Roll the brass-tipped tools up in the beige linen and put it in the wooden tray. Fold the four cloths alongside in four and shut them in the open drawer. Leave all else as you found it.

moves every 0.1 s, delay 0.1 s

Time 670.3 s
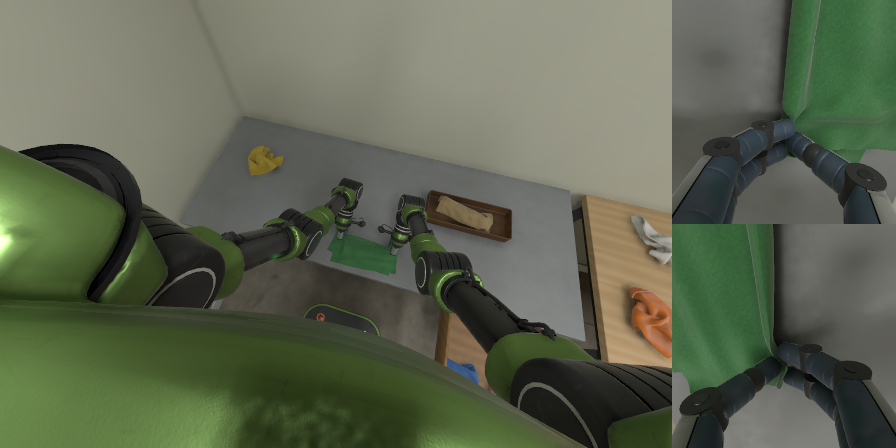C565 R560740335499600497530503595000t500490644i512503646m488505646e560633284 L508740352499600497470497405000t500510644i512501645m488497646e478634309 E518566

L500498500500500500500
hold
hold
hold
hold
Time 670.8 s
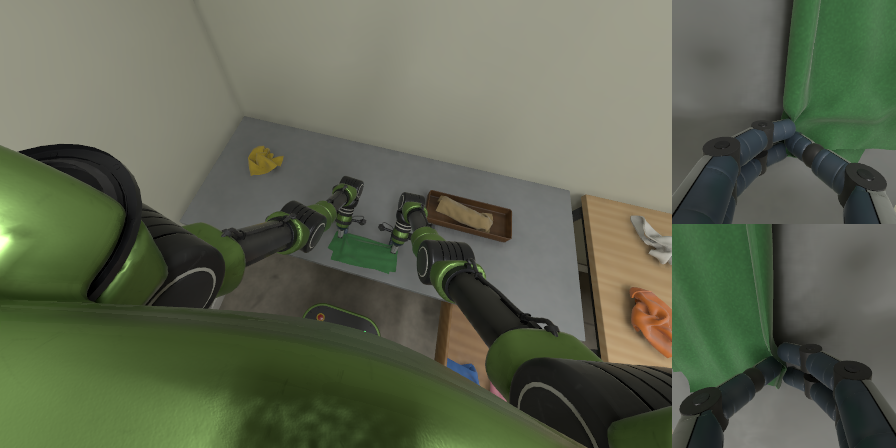C565 R561740336499600497530503595000t500490644i512503646m488505646e561631287 L508740353499600497470497405000t500510644i512501645m488497646e479633311 E518566

hold
L499499499
R499498498 L499500499
hold
hold
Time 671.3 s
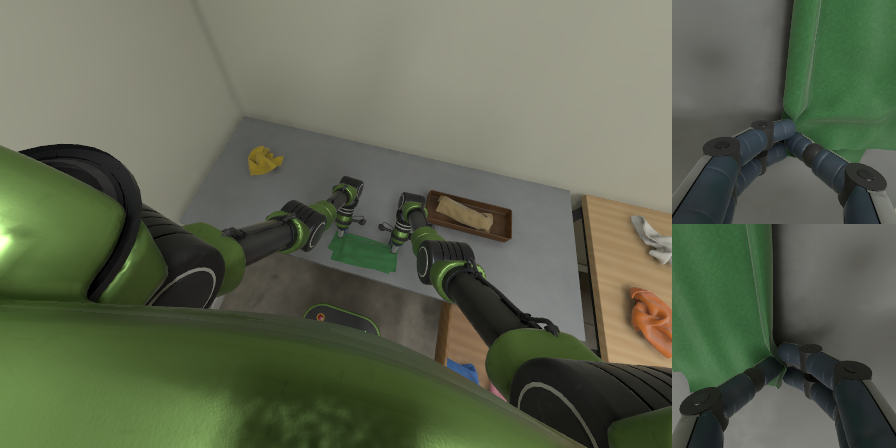C565 R561740336499600497530503595000t500490644i512503646m488505646e561631286 L508740353499600497470497405000t500510644i512501645m488497646e479633311 E518566

hold
R500498498
hold
hold
Rt500503499i500498499m500499499 Lt500496498i500501499m500503498
Rt500494501i500509501m500508501 Lt500505500i500489501m500492500
